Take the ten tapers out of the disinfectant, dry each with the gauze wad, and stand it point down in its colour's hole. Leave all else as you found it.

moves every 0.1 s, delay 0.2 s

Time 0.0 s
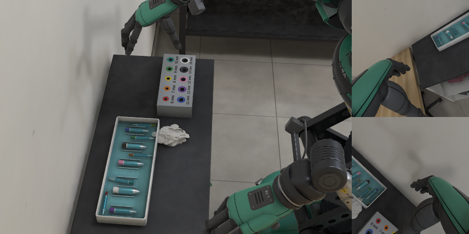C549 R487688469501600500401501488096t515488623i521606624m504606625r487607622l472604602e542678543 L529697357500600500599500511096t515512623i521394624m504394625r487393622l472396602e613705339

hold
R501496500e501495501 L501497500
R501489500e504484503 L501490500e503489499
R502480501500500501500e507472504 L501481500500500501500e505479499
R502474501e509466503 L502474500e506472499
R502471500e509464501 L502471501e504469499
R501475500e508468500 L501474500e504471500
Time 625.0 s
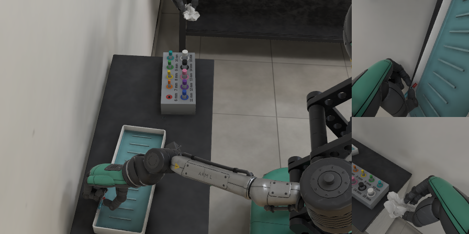C549 R507711538506593463401500484009t513528626i525554626m507551627r490543557l478542551e605644587 L457735393466588467583512446000t518466606i518444609m507457571r490459562l478461557e562667355

hold
hold
hold
hold
hold
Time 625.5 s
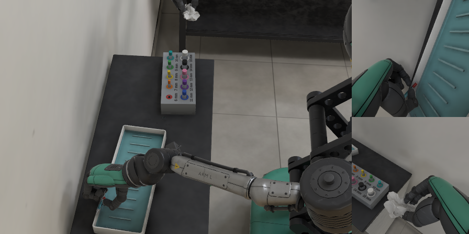C549 R507711538506593463401500484009t513528626i525554626m507551627r490543557l478542551e605644587 L457735393466588467583512446000t518466606i518444609m507457571r490459562l478461557e562667355

hold
hold
hold
hold
hold
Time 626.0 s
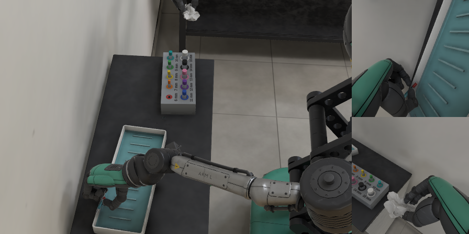C549 R507711538506593463401500484009t513528626i525554626m507551627r490543557l478542551e605644587 L457735393466588467583512446000t518466606i518444609m507457571r490459562l478461557e562667355

Lt500497499i501504498m500500499l501499499
L500501500t500496498i501505497m500500497r500499497l501499498
L500501500499499501500t500495498i501506497l501499498
L500500500m500500497l500500498
L500500500500500500500t500495498m500500497r500499497l500500498
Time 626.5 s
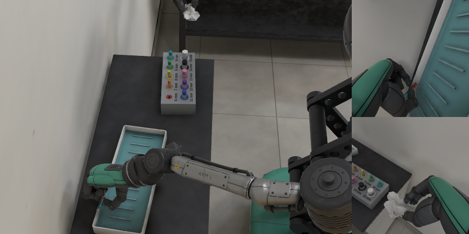C549 R507711538506593463401500484009t513528626i525554626m507551627r490543557l478542551e605644587 L457736393466588467583512446000t518466606i519445608m507457569r490459561l479460556e562667355

L500499500m500500497l500500498
Lm500500497r500499497l500499498
L500499500m500499498l500499498
L500499500r500499498
L500498500m500499499
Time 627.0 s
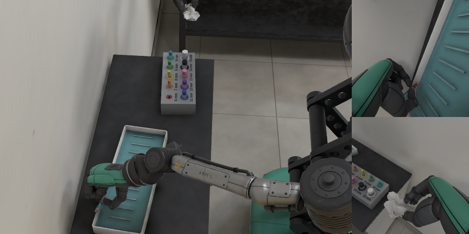C549 R507711538506593463401500484009t513528626i525554626m507551627r490543557l478542551e605644587 L457735394466588467583512446000t518465606i519446608m507456564r490457557l478459552e562667355

hold
L500498500
L500498500i501505497
L499498500
L500498500t501497499
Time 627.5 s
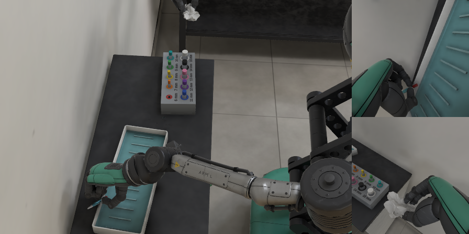C549 R507711538506593463401500484009t513528626i525554626m507551627r490543557l478542551e605644587 L457734393466588467583512446000t518463605i519447608m507455563r490457556l478459551e563667354

L500498500i501504498
L500498500t500499500i500502499m500500501r500501501l501500501
Lm500500503r500501502l501501502
Lm500501504r500501503
Lr500501503l500501502
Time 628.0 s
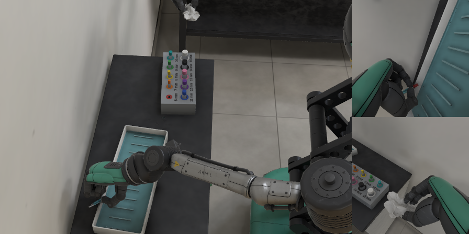C549 R507711538506593463401500484009t513528626i525554626m507551627r490543557l478542551e605644587 L457734394466588467583512446000t519463606i519447608m507455563r490457556l478459552e562666354

hold
L500499500
L500497500
L500495500
L501493500501500498500
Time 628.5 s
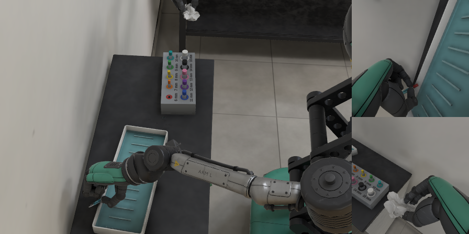C549 R507711538506593463401500484009t513528626i525554626m507551627r490543557l478542551e605644587 L457734394466588467583512446000t518464606i519447608m507456567r490459560l478460554e562666354

L502491501503502494500
L504490502506504491500
L507489508507511488500
L511489515507519488500
L515489524506527490500
